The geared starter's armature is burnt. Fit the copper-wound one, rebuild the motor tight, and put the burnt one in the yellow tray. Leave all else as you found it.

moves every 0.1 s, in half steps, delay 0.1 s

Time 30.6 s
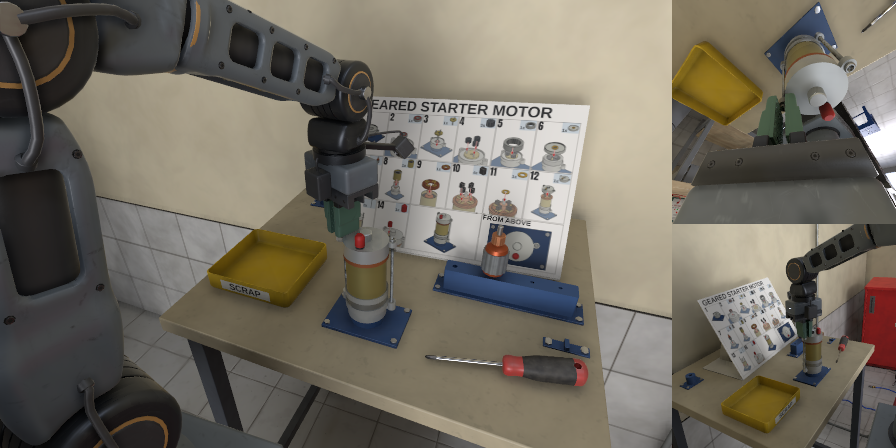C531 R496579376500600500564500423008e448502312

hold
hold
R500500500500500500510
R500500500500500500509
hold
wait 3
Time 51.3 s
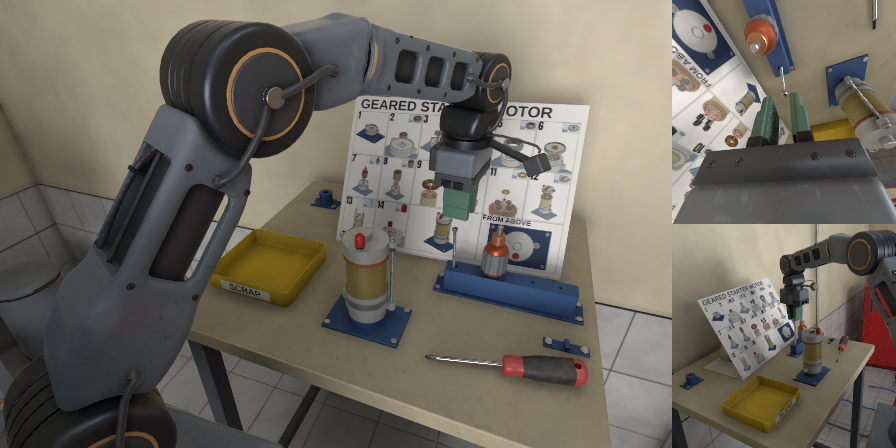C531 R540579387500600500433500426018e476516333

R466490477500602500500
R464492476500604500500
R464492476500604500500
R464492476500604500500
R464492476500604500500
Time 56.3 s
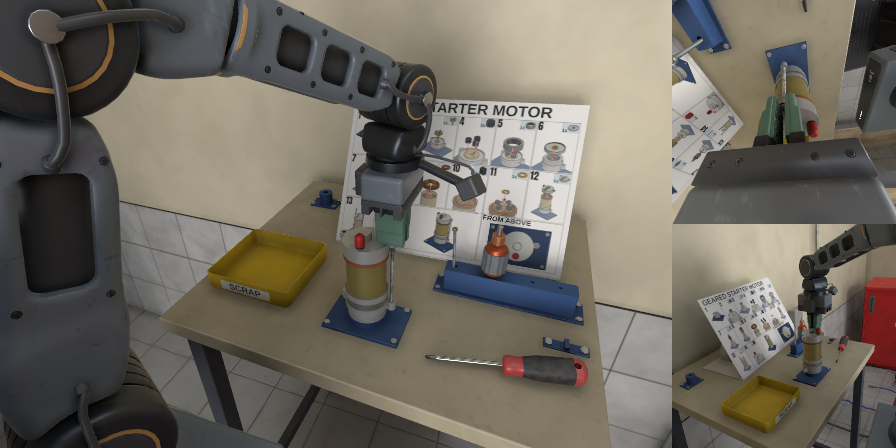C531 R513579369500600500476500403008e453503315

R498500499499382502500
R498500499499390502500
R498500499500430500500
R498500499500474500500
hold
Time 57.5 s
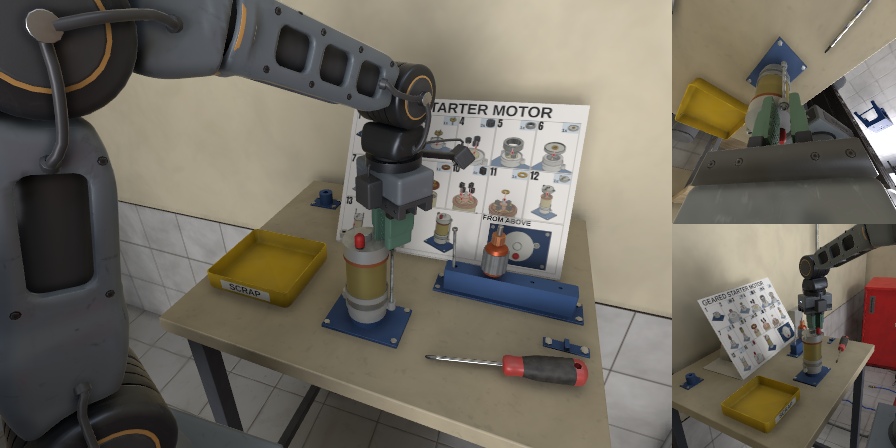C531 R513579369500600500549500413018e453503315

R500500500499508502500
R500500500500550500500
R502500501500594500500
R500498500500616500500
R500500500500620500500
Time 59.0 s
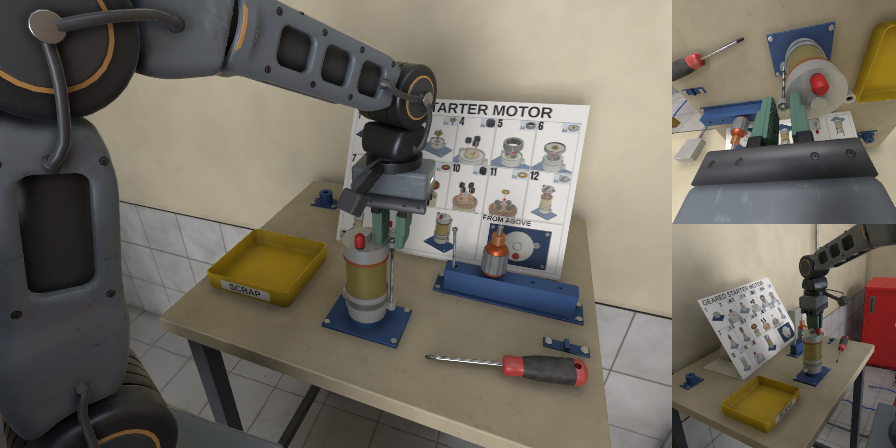C531 R513579369499600500419499559018e453503315

R500500500498620499500
R500500500498622499500
R500500500500622500500
R500500500501620498500
R500500500501620498500
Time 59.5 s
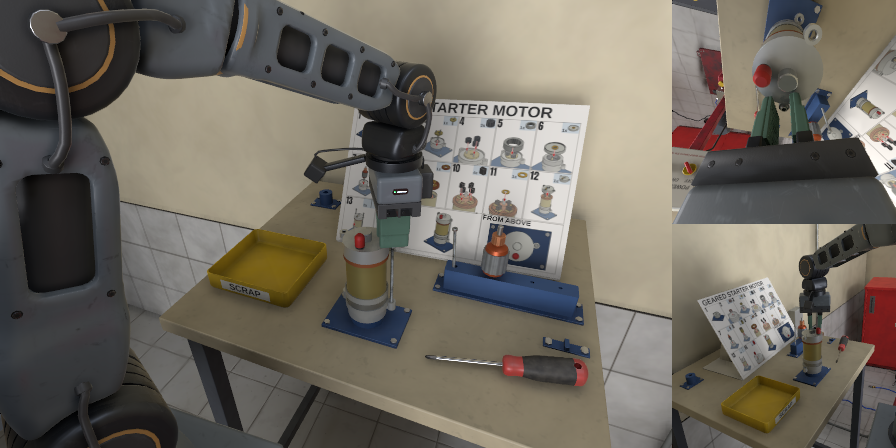C531 R513579369499600500518500598018e453503315

R500500500500620500500
R500500500500622500500
R500500500500622500500
R500500500500620500500
R500500500500620500500
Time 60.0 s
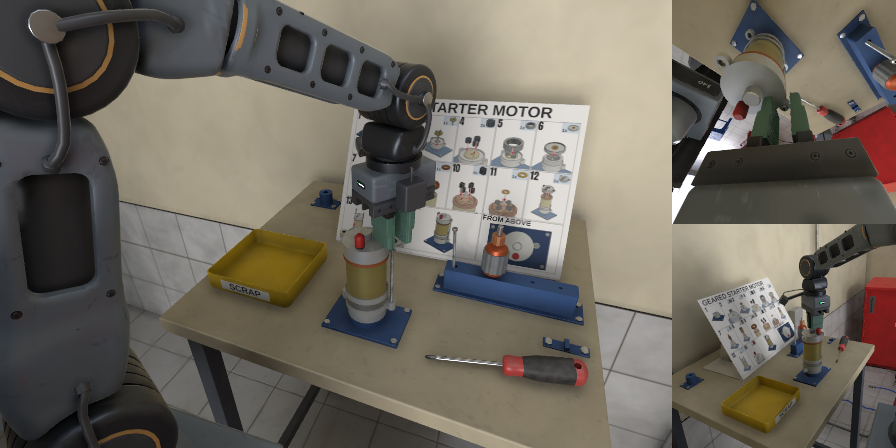C531 R513579369499600500596501526018e453503315

R500500500500620500500
R500500500500612500500
R500500500500572500500
hold
R500500500498504499500
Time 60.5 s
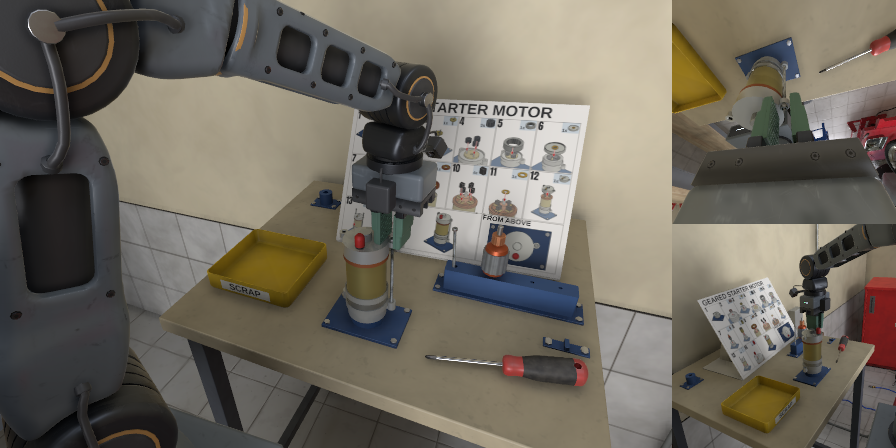C531 R513579369499600500582501443018e453503315

hold
R500500500500500500500
hold
hold
R500500500500500500483
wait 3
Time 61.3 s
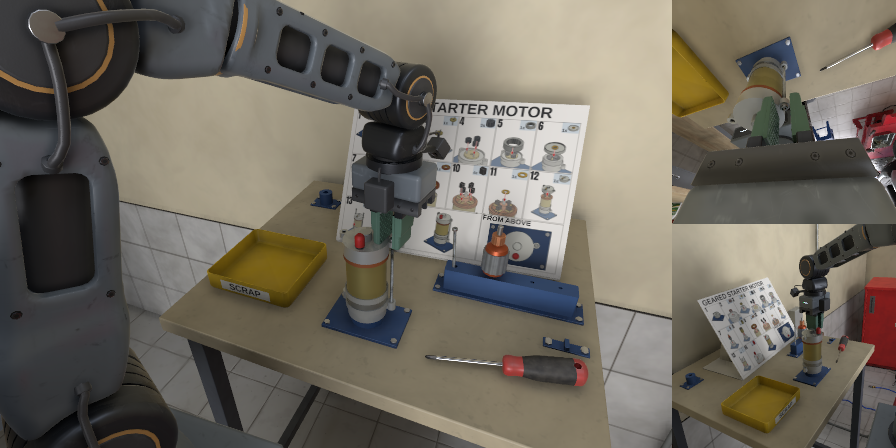C531 R513579369499600500582500443012e453503315

hold
hold
R500500500500472500500
R500500500500426500500
R499500502500392500500
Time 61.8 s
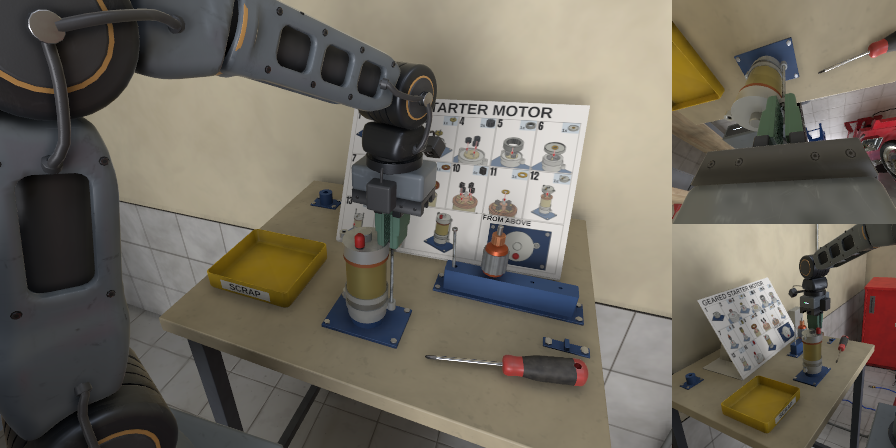C531 R513579369500600500594500465008e453503315

R499500502500380500500
R499500502502380501500
R499500502501380503500
R499500502499378502500
R497500501500378500500
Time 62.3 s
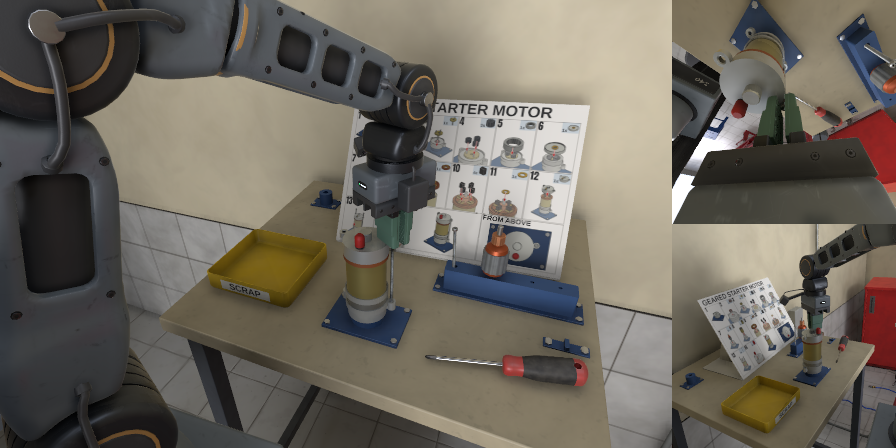C531 R513579369499600500573500569008e454503315

R497500501500380500500
R497500501499380502500
R497500501499380502500
R498500499501380503500
R498500499501378503500
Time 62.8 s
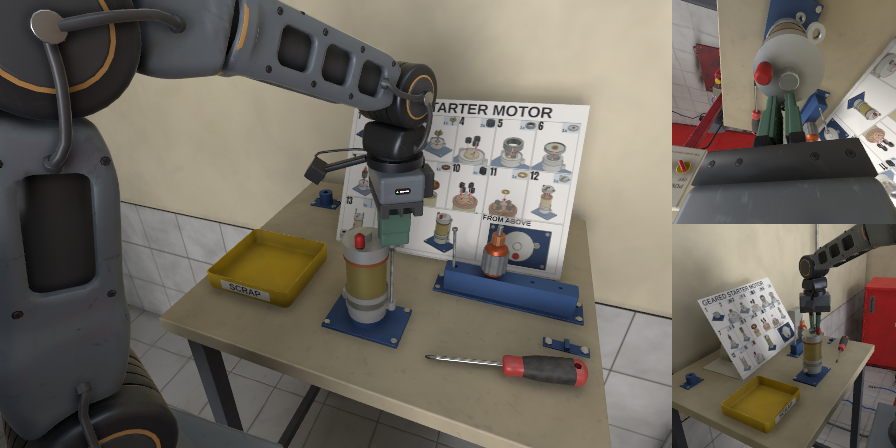C531 R513579369500600500470500596008e454503315

R498500499500378500500
R498500499500378500500
R498500499499380502500
R498500499499380502500
R498500499500378500500
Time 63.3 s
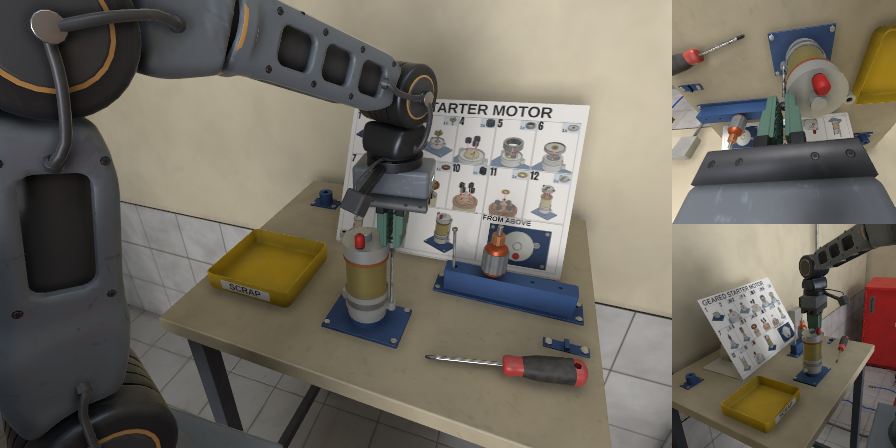C531 R513579369499600500401499515008e454503315

R498500499500378500500
R498500499500380500500
R499500497500380500500
R501500498500378500500
R501500498499378502500
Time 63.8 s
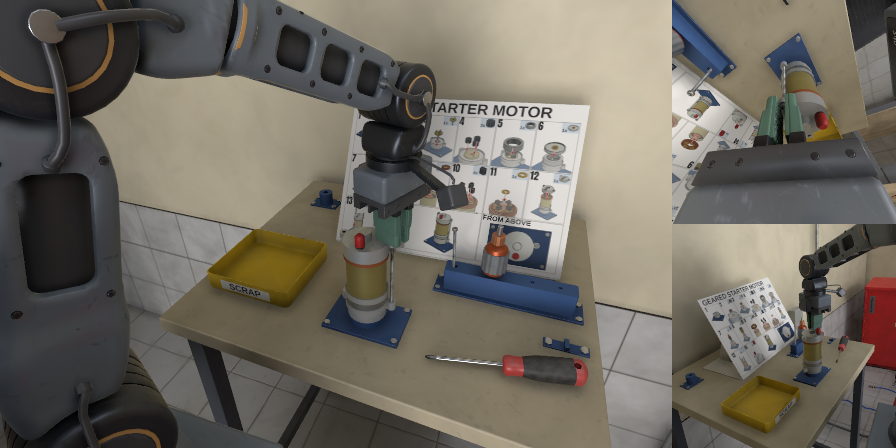C531 R513579369500600500444500417008e453503315

R500500500499380502500
R500500500500380500500
R500500500500378500500
R500500500500406500500
R500500500500454500500
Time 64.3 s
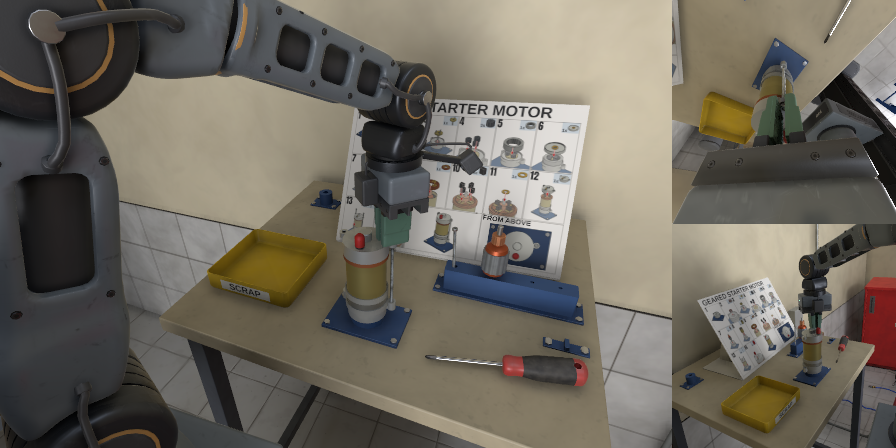C531 R513579369500600500544500410008e453503315

hold
hold
R500500500500500500510
hold
hold
hold
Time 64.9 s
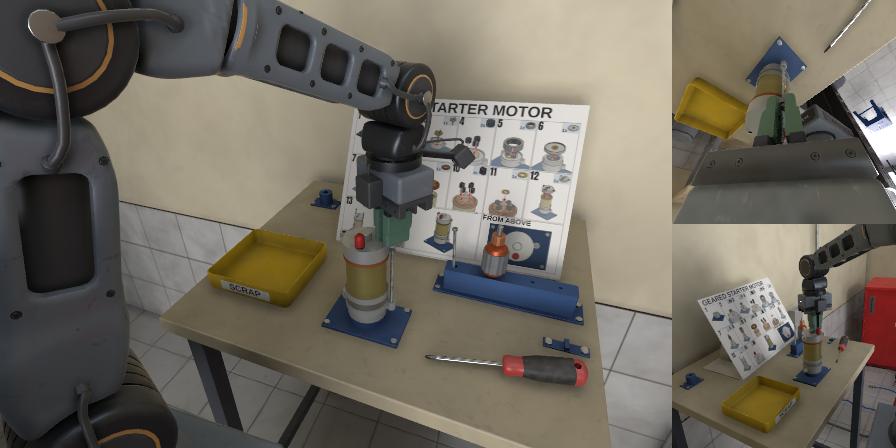C531 R513579369500600500549500413014e453503315

R500500500500508500500
R500500500500550500500
R500500500500596500500
R500500500500618500500
R500500500500620500500
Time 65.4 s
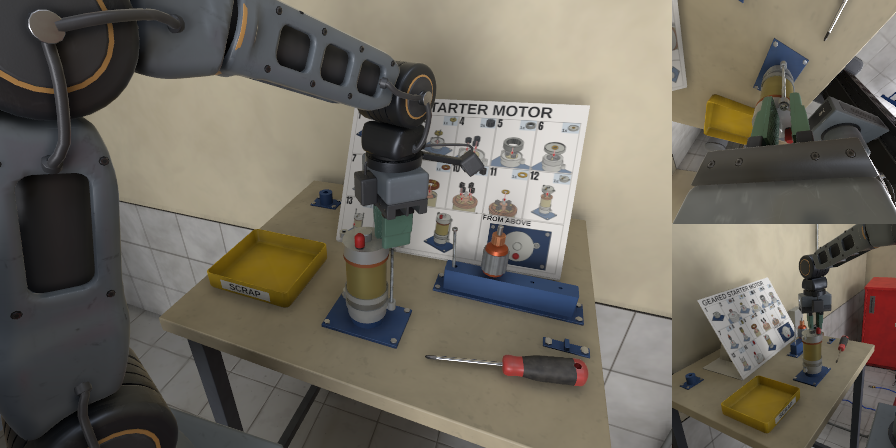C531 R513579369499600500504500400018e453503315

R500500500500620500500
R500500500500620500500
R500500500500622500500
R500500500498622499500
R502500501498622499500
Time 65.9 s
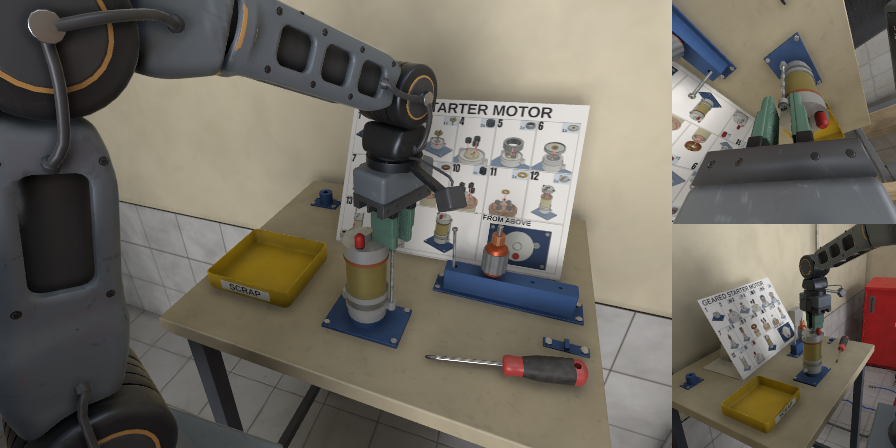C531 R513579369499600500412499453018e453503315

R502500501500620500500
R500500500500620500500
R498500499500620500500
R500500500498620499500
R500500500498620499500
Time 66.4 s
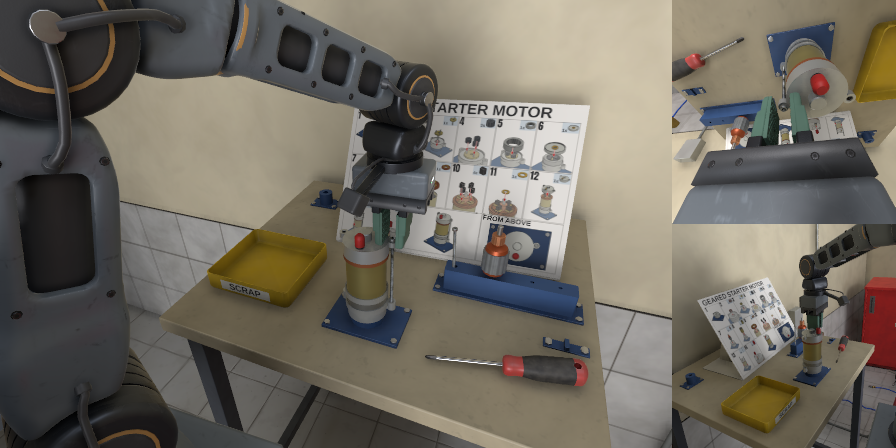C531 R513579369499600500419499559018e454503315

R500500500500622500500
R500500500501622498500
R500500500500620500500
R500500500500620500500
R500500500500622500500
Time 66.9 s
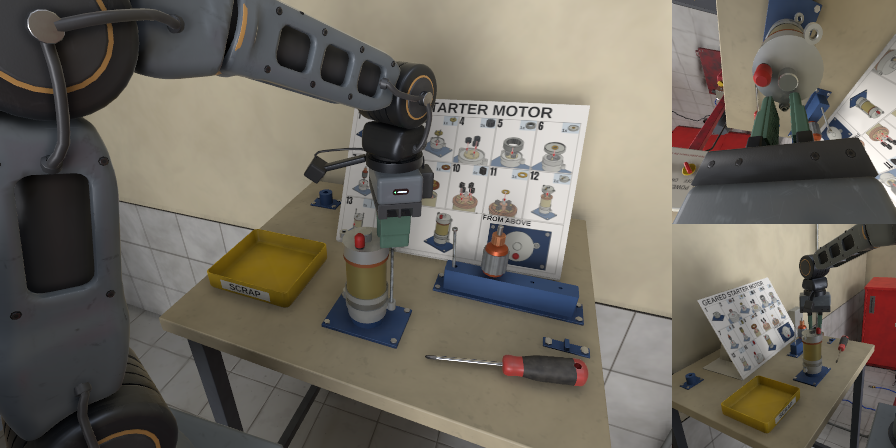C531 R513579369499600500518500598018e453503315

R500500500500622500500
R500500500500620500500
R500500500498620499500
R500500500498622499500
R500500500500622500500
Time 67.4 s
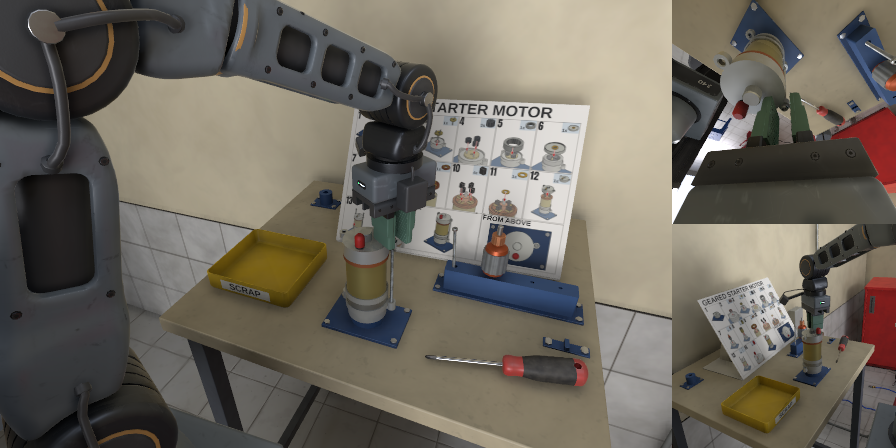C531 R513579369499600500596501526018e454503315

R500500500500620500500
R500500500500612500500
R500500500500572500500
R500500500
hold
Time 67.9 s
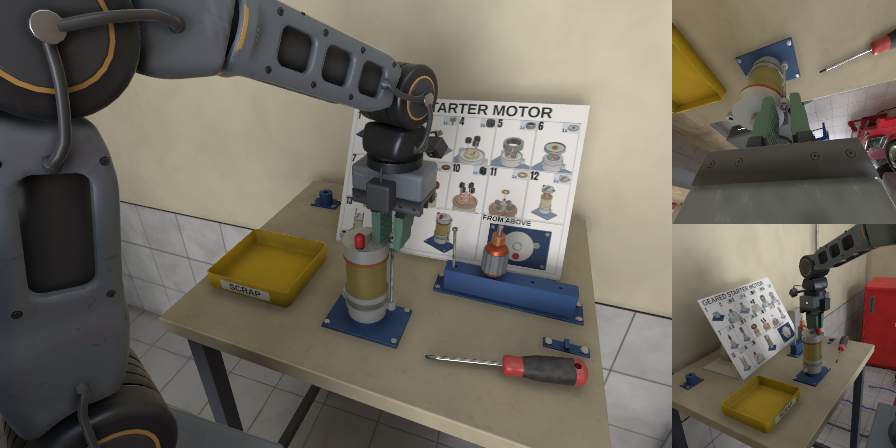C531 R513579369499600500582501443018e454503315

hold
R500500500498500499483
hold
R500500500500500500500
hold
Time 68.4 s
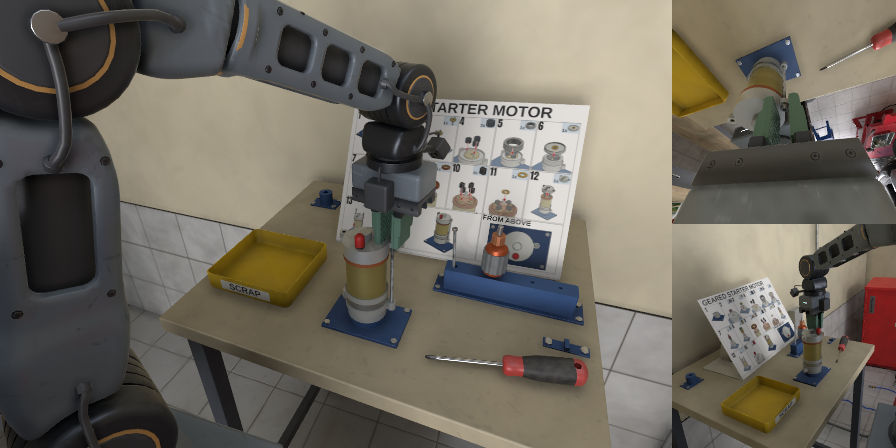C531 R513579369499600500582500443009e454503315

hold
hold
R500500500500472500500
R500500500500426500500
R500500500500392500500
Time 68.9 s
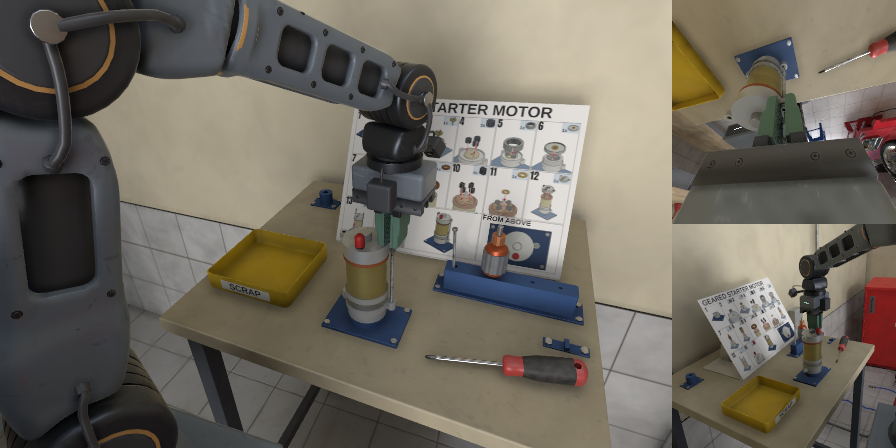C531 R513579369499600500594500465008e454503315

R500500500502382501500
R500500500502380501500
R500500500500378500500
R499500502500378500500
R499500502500378500500
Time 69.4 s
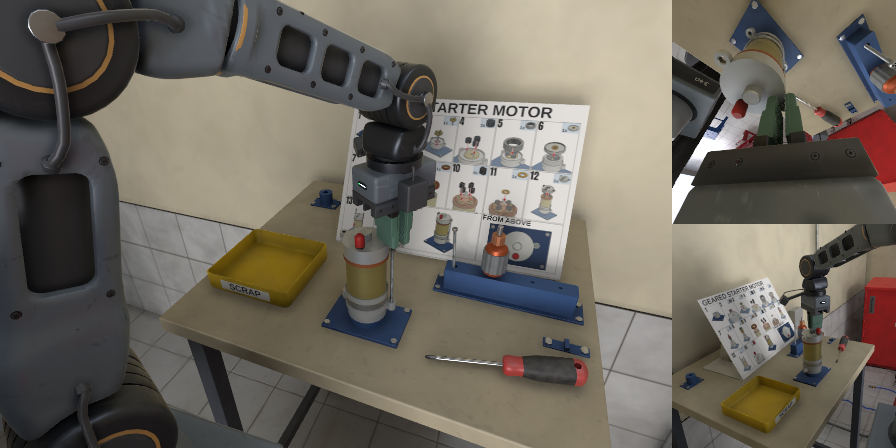C531 R513579369500600500573500568008e453503315

R499500502499378502500
R498500499499380502500
R498500499500380500500
R498500499500380500500
R498500499499378502500
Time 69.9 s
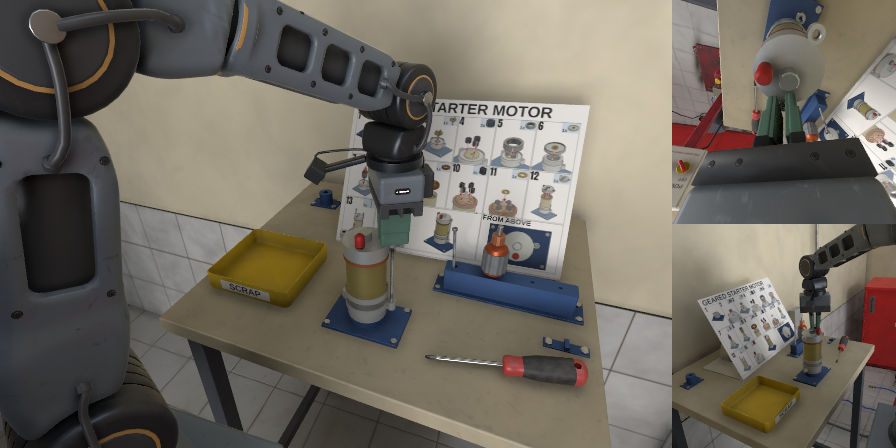C531 R513579369500600500470500595008e453503315

R498500499499378502500
R498500499499380502500
R498500499499380502500
R498500499499378502500
R498500499499378502500
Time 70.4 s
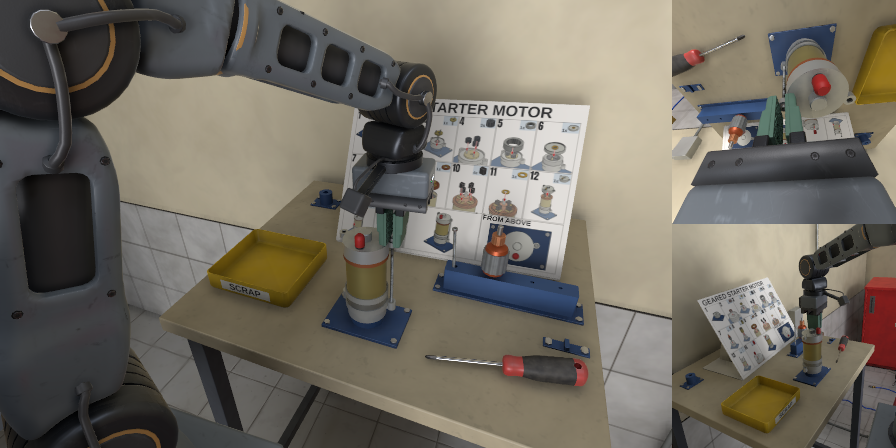C531 R513579369500600500401500515008e453503315

R498500499502380501500
R500500500501380503500
R500500500499378502500
R500500500500378500500
R500500500500380500500
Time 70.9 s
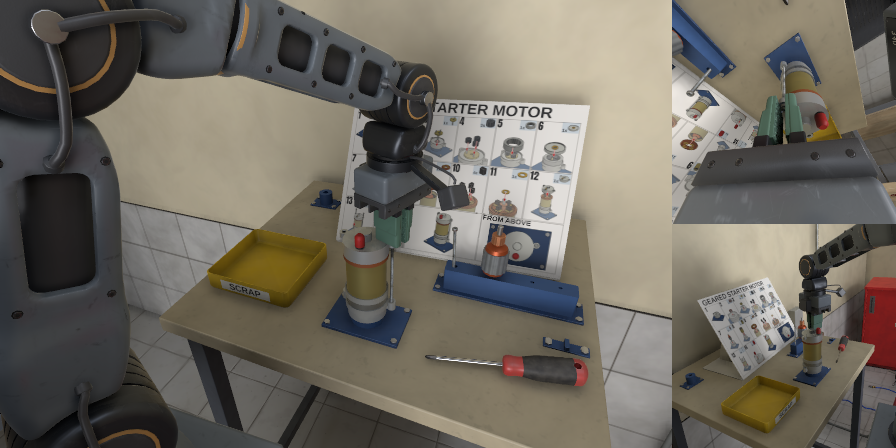C531 R513579369499600500444499417008e454503315

R500500500500380500500
R500500500502378501500
R500500500502378501500
R500500500500406500500
R500500500500454500500
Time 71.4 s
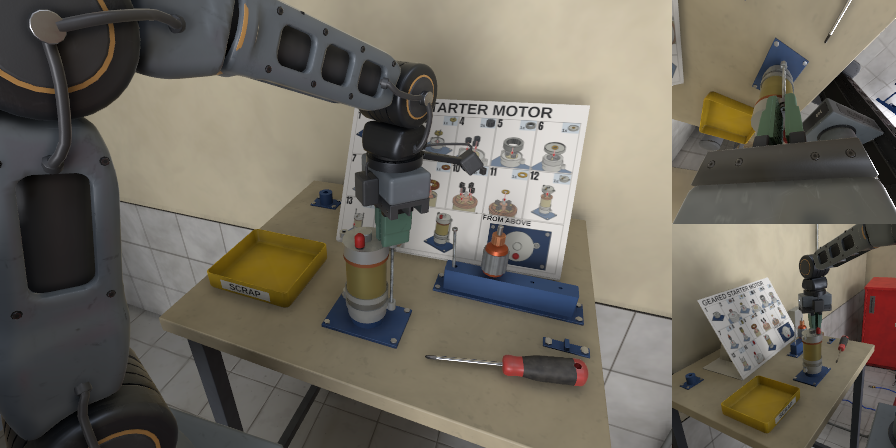C531 R513579369499600500544500410008e454503315

hold
hold
R500500500500500500510
hold
hold
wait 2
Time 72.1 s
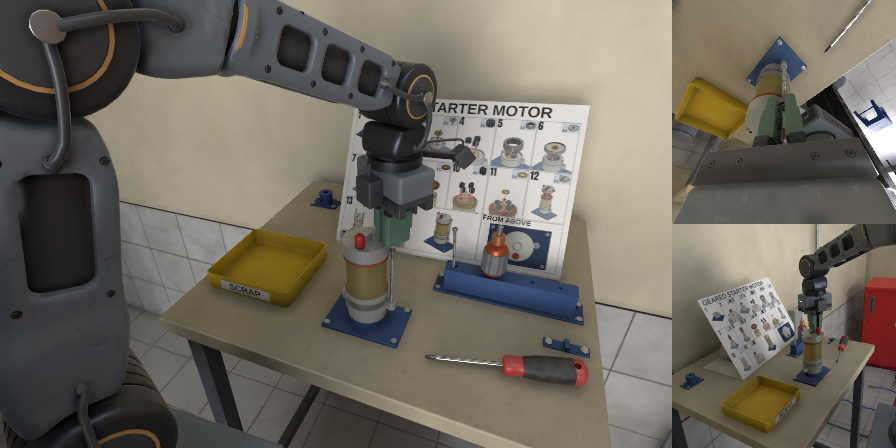C531 R513579369499600500549500413014e453503315

hold
R500500500500508500500
R500500500500550500500
R500500500500596500500
R500500500500616500500
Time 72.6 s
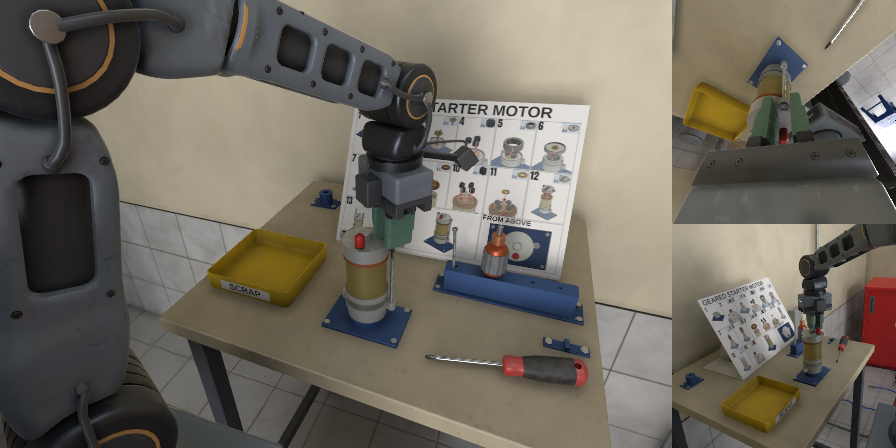C531 R513579369499600500526500403018e454503315

R500500500500620500500
R500500500500620500500
R500500500498622499500
R500500500498622499500
R500500500500620500500
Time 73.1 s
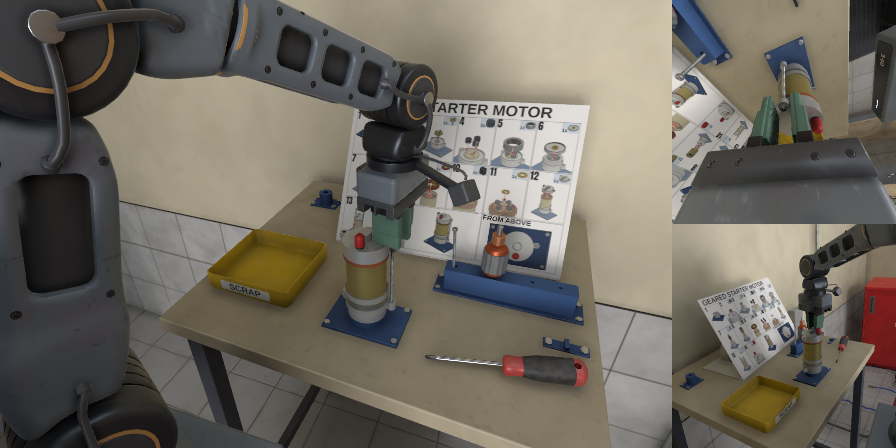C531 R513579369499600500424499435018e454503315

R500500500500620500500
R500500500500622500500
R500500500498622499500
R500500500498620499500
R500500500500620500500
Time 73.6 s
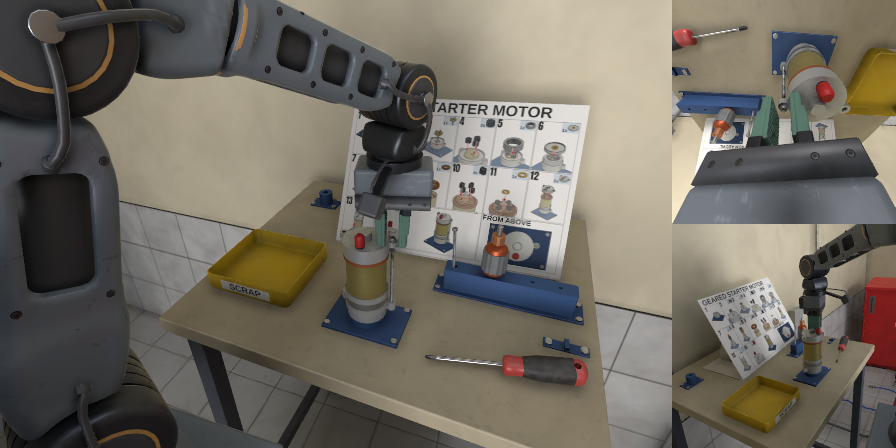C531 R513579369499600500408500540018e454503315

R500500500500620500500
R500500500500622500500
R500500500500622500500
R500500500500620500500
R500500500498620499500
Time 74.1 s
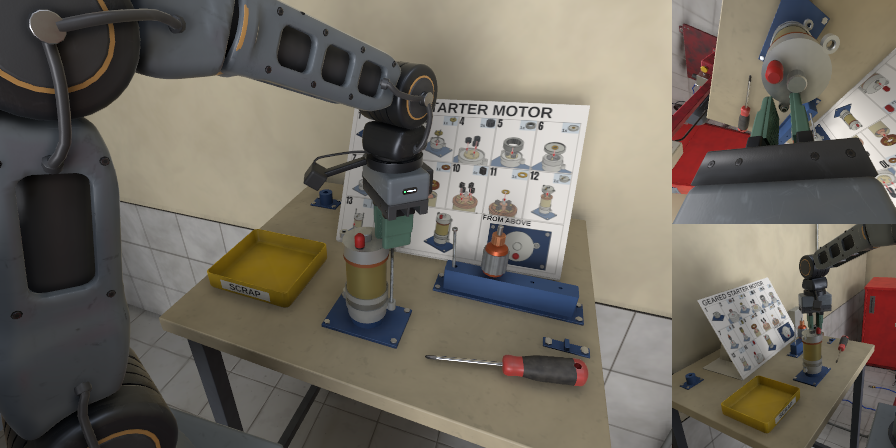C531 R513579369499600500496500600018e453503315

R500500500498622499500
R500500500500622500500
R500498500501620498500
R500500500501620498500
R500500500500620500500
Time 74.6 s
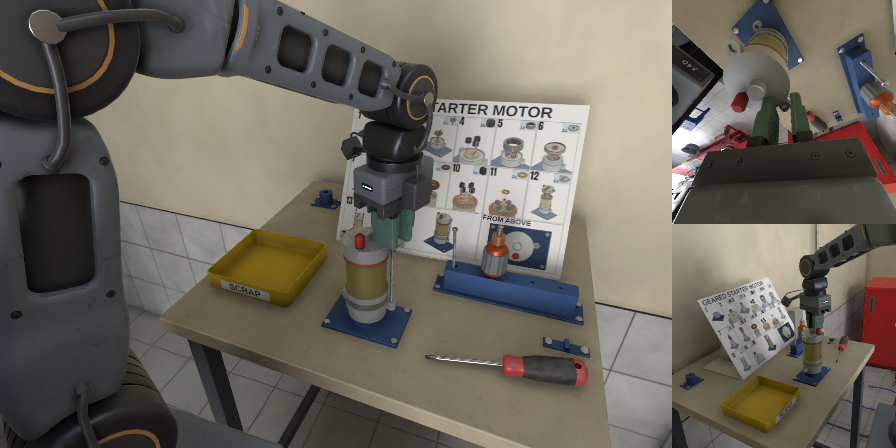C531 R513579369500600500588500548018e453503315

R500500500500622500500
R500500500498622499500
R500500500500612500500
R500500500500570500500
R500500500500526500500
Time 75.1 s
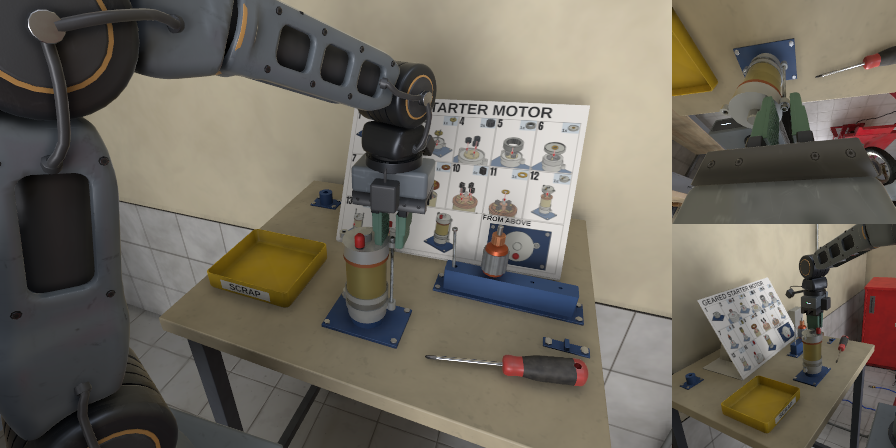C531 R513579369499600500585501447018e453503315

hold
R500500500500500500500
R500500500500500500482
hold
hold
hold
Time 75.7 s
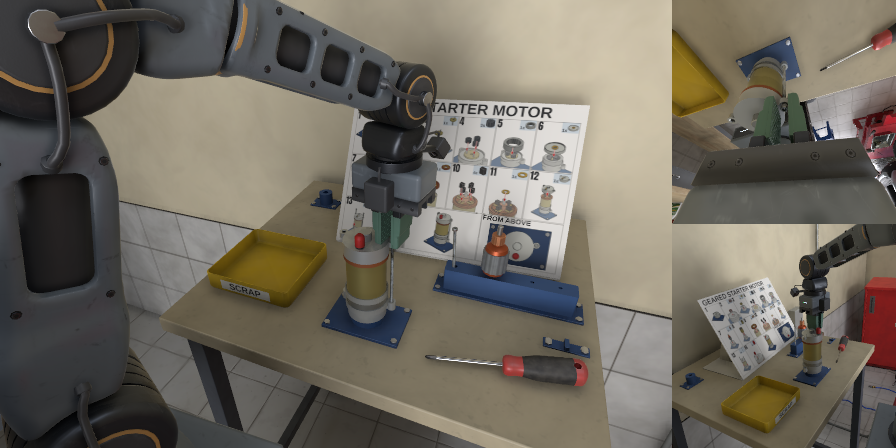C531 R513579369499600500582500443009e453503315

hold
hold
R500500500500492500500
R500500500500450500500
R500500500500406500500
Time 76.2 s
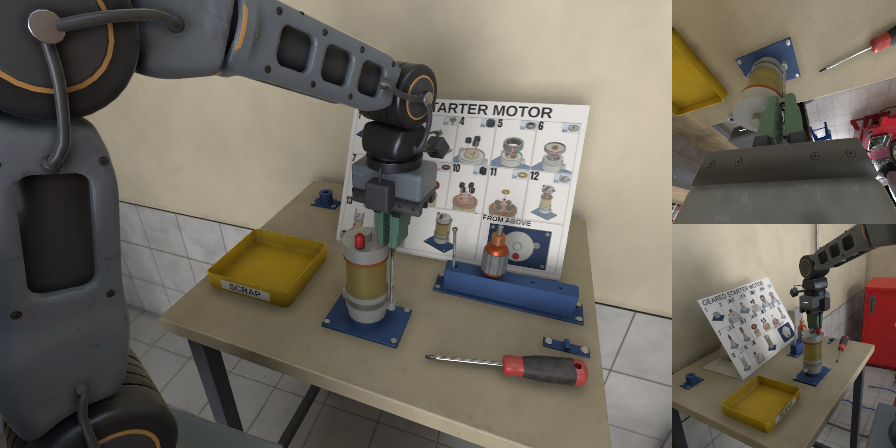C531 R513579369500600500590500456008e453503315

R500500500500384500500
R500500500500380500500
R499500502500378500500
R499500502499378502500
R499500502499380502500
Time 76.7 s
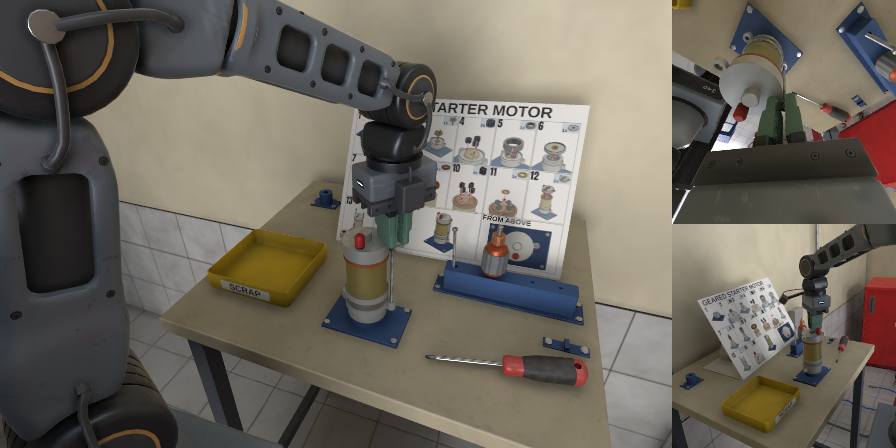C531 R513579369500600500580500560008e453503315

R499500502501380503500
R498500499502378501500
R498500499500378500500
R498500499500380500500
R498500499499380502500
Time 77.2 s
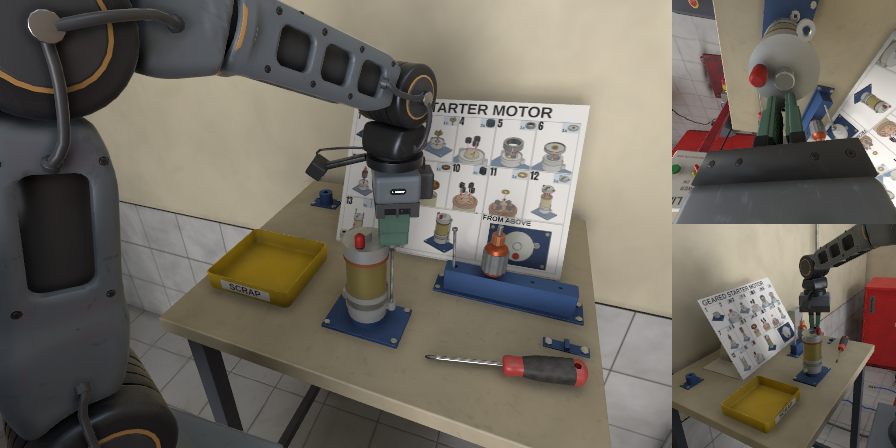C531 R513579369500600500481500598008e453503315

R498500499499378502500
R498500499499380502500
R498500499500380500500
R498500499500378500500
R498500499499378502500
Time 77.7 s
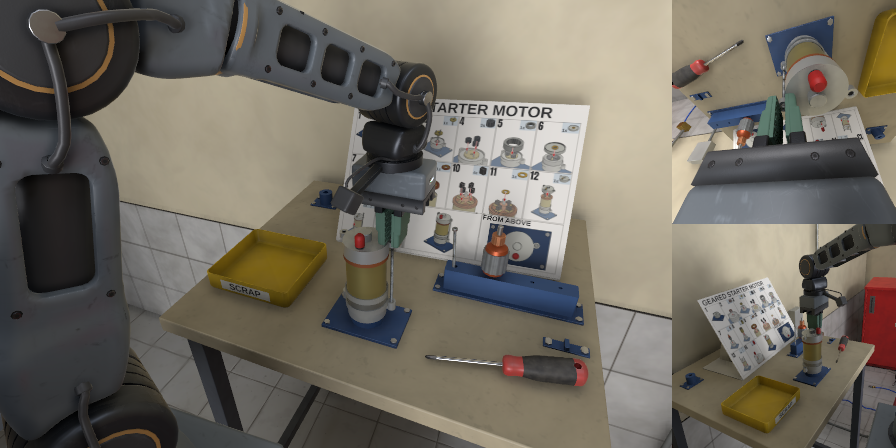C531 R513579369500600500403500525008e453503315

R498500499499380502500
R498500499500380500500
R500500500500380500500
R500500500500378500500
R500500500500378500500
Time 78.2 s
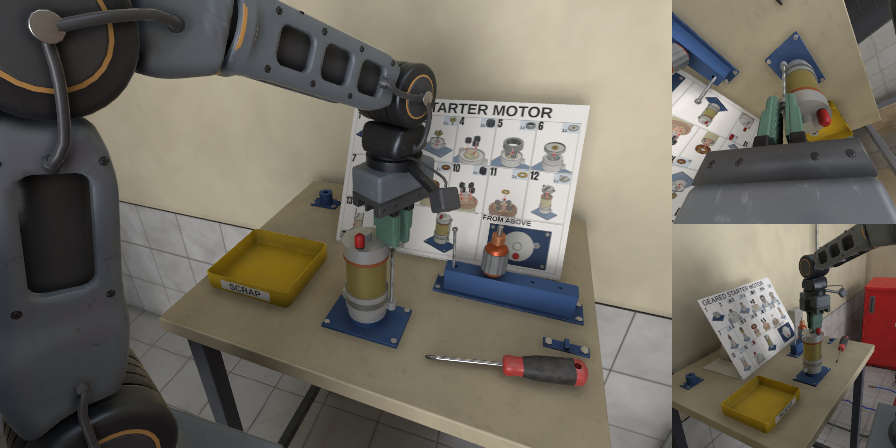C531 R513579369500600500435500424008e453503315

R500500500499380502500
R500500500499380502500
R500500500500378500500
R500500500502386501500
R500500500502430501500
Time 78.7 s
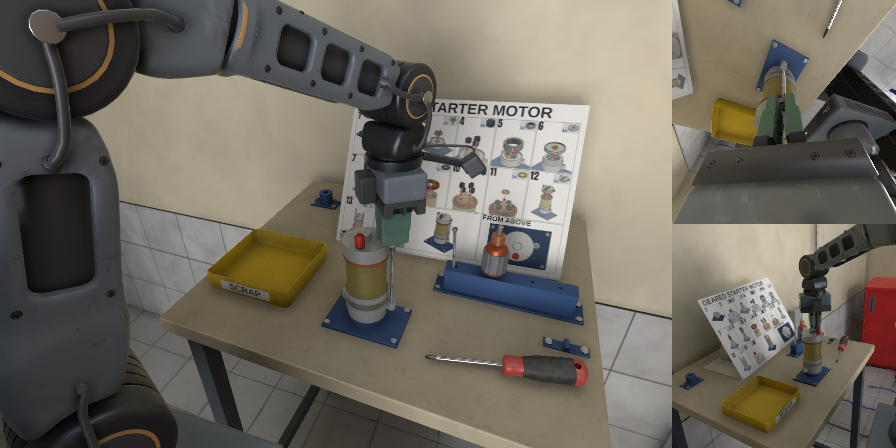C531 R513579369499600500538500408008e453503315

R500500500500474500500
hold
hold
R500500500500500500510
R500500500500500500509
hold
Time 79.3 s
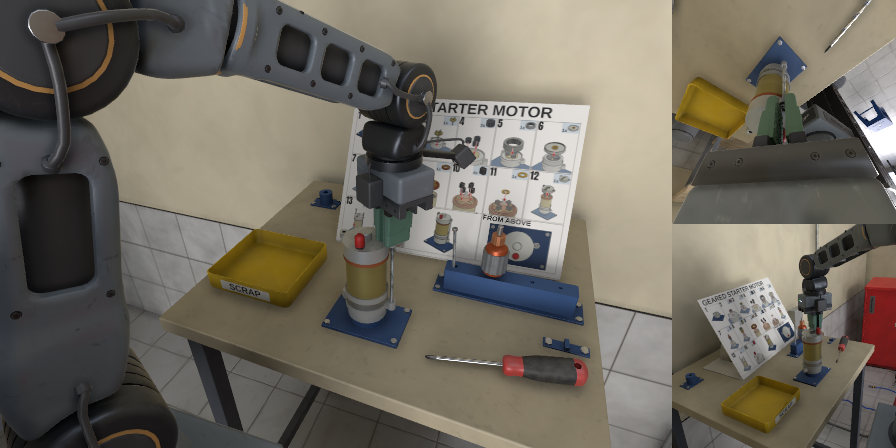C531 R513579369499600500549500413010e453503315

hold
R500500500500508500500
R500500500500550500500
R500500500500596500500
R500500500500616500500
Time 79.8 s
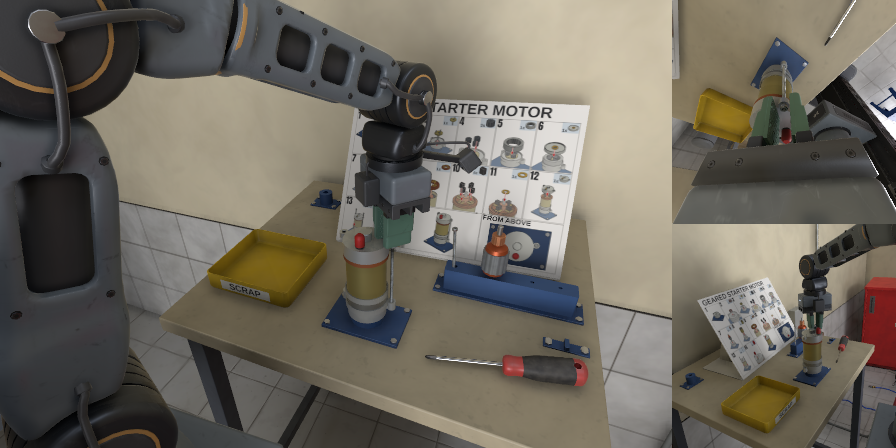C531 R513579369499600500515500401017e453503315

R500500500500620500500
R500500500500620500500
R500500500498620499500
R500500500498622499500
R500500500500622500500
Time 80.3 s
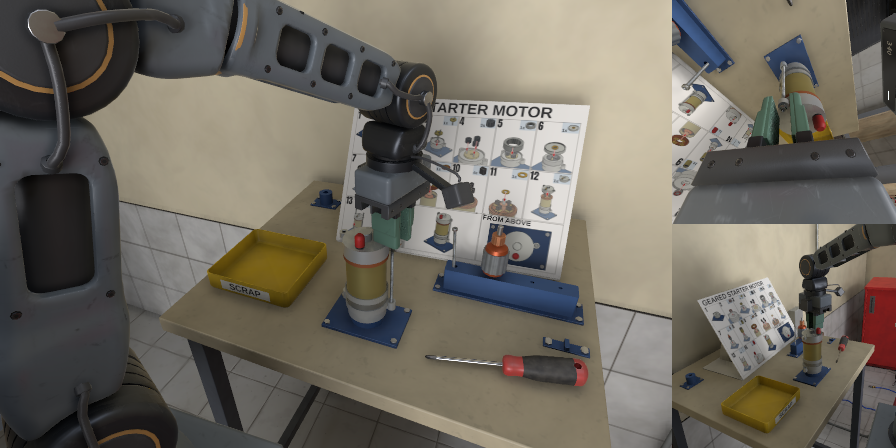C531 R513579369499600500418499443017e453503315

R500500500500620500500
R500500500500620500500
R500500500500620500500
R500500500500622500500
R500500500498622499500
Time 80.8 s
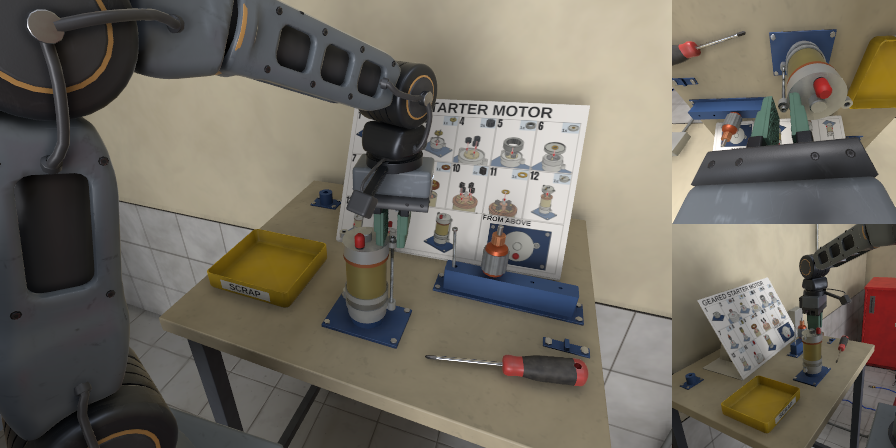C531 R513579369499600500413499550017e453503315

R500500500498620499500
R500500500500620500500
R500500500500620500500
R500500500500622500500
R500500500500622500500
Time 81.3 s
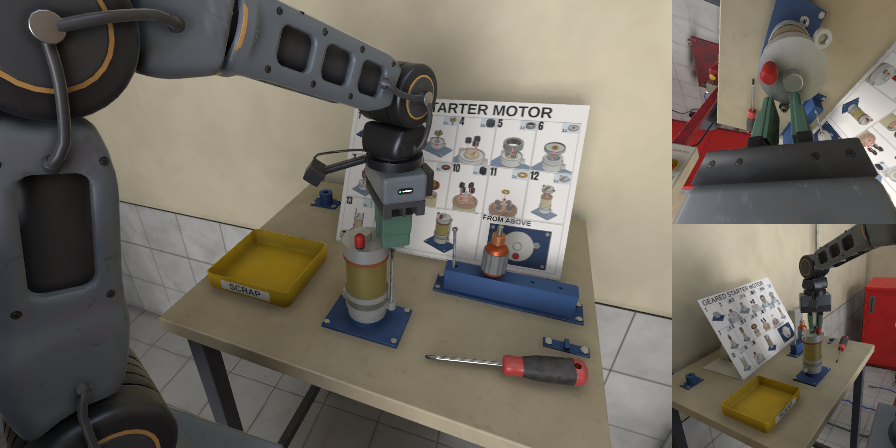C531 R513579369499600500507500600017e453503315

R500500500500622500500
R500500500498620499500
R500500500498620499500
R500500500501620498500
R500500500501622498500
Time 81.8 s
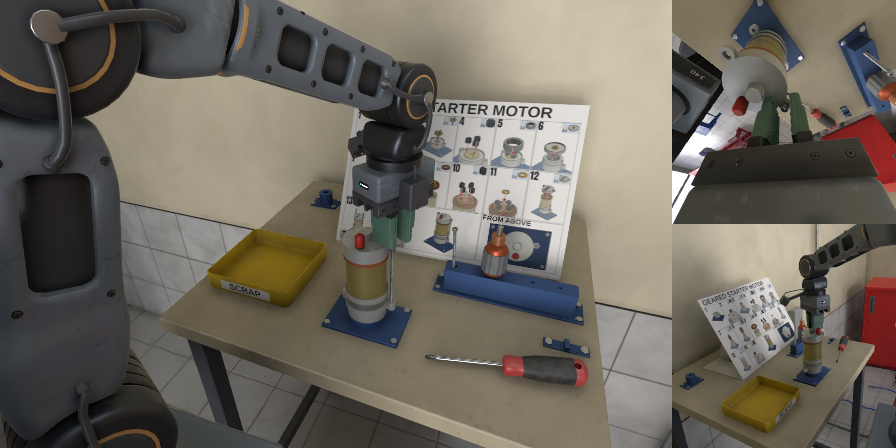C531 R513579369499600500593501537017e453503315

R500500500500622500500
R502500501500620500500
R500500500500612500500
R500500500500572500500
hold
